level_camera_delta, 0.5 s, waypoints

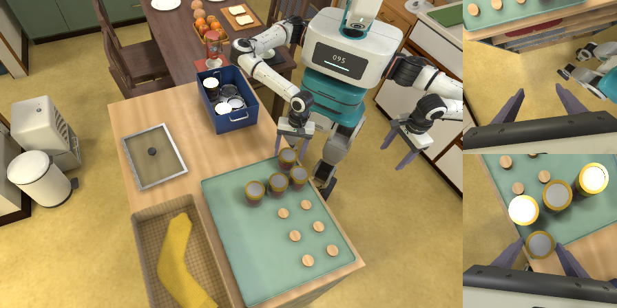R 232 972 679, -4 99 -15, -98 -1 20, 86. L 588 890 613, 0 100 0, -29 0 96, 84. Base. Camera 1068, 0 82 57, 100 0 0

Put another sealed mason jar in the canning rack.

R500505500500501500478 L499500500500499500500 B500500500
